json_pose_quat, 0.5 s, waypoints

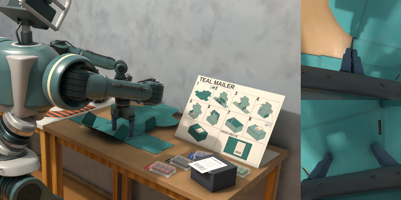R 467 -34 15, 1 0 -100, 0 -100 0, 95. L 597 105 61, 3 0 -100, 0 -100 0, 3. Base. Camera -687 -1159 684, 73 61 -31, 65 -76 4
{"right": {"position": [0.467, -0.034, 0.015], "rotation": [0.000, 1.000, 0.000, 0.003], "gripper": 0.095}, "left": {"position": [0.597, 0.105, 0.061], "rotation": [0.000, -1.000, 0.002, -0.017], "gripper": 0.003}, "base": [0.000, 0.000, 0.000]}

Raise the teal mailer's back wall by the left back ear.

{"right": {"position": [0.465, -0.035, 0.003], "rotation": [0.002, 1.000, 0.002, 0.000], "gripper": 0.096}, "left": {"position": [0.536, 0.104, 0.082], "rotation": [0.001, -0.989, 0.003, -0.145], "gripper": 0.005}}
